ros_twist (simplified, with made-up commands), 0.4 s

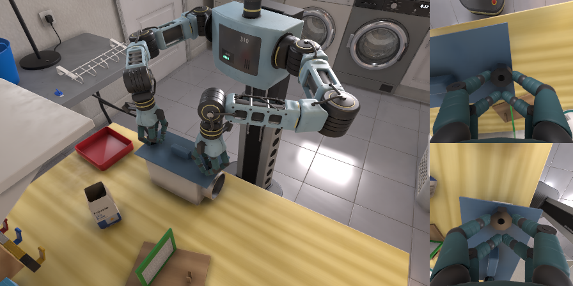R 521 6 151, -4 8 -100, -91 -42 0, 27, tips 19 -22 130, 19 21 131, -19 7 126, -19 -5 126. L 487 224 152, 8 0 -100, -8 100 0, 27, tips 19 21 131, 19 -22 131, -19 -7 127, -19 8 127. Base. Camera 840 606 756, -51 -51 -69, -71 71 -1

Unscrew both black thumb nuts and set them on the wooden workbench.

right_twist: {linear: {x: -0.017, y: -0.034, z: 0.000}, angular: {x: 0.00, y: 0.00, z: 2.11}}
right_gripper: {position: 0.012}
right_thumb: {thumb_x: 0.000, thumb_y: -0.002, thumb_z: 0.002}
right_index: {index_x: 0.000, index_y: 0.002, index_z: 0.003}
right_middle: {middle_x: 0.000, middle_y: 0.002, middle_z: 0.003}
right_ring: {ring_x: 0.000, ring_y: -0.002, ring_z: 0.000}
left_twist: {linear: {x: -0.027, y: 0.026, z: -0.001}, angular: {x: 0.00, y: 0.00, z: 2.12}}
left_gripper: {position: 0.012}
left_thumb: {thumb_x: 0.000, thumb_y: 0.005, thumb_z: 0.002}
left_index: {index_x: 0.000, index_y: -0.011, index_z: 0.003}
left_middle: {middle_x: 0.000, middle_y: -0.010, middle_z: 0.003}
left_ring: {ring_x: 0.000, ring_y: 0.011, ring_z: 0.004}
cmd_vel: {linear: {x: 0.000, y: 0.000}, angular: {z: 0.000}}
